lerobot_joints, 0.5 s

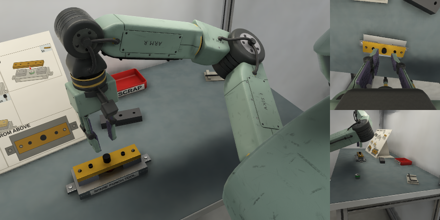R joints 37 109 -61 111 -61 108 -96, 580 153 127, 1 -1 -100, 0 -100 1, 32. Torso joints 572. Base. Camera 113 305 587, 63 -44 -64, -58 -81 -2
{"j1.pos": 37.1, "j2.pos": 108.9, "j3.pos": -60.9, "j4.pos": 111.1, "j5.pos": -60.9, "j6.pos": 108.5, "j7.pos": -96.4, "grip.pos": 27, "t1.pos": 572.2, "forward.pos": 0.0, "left.pos": 0.0, "turn_left.pos": 0.0}

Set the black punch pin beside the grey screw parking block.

{"j1.pos": 38.1, "j2.pos": 105.8, "j3.pos": -65.2, "j4.pos": 116.7, "j5.pos": -64.5, "j6.pos": 104.0, "j7.pos": -94.9, "grip.pos": 27, "t1.pos": 573.1, "forward.pos": 0.0, "left.pos": 0.0, "turn_left.pos": 0.0}
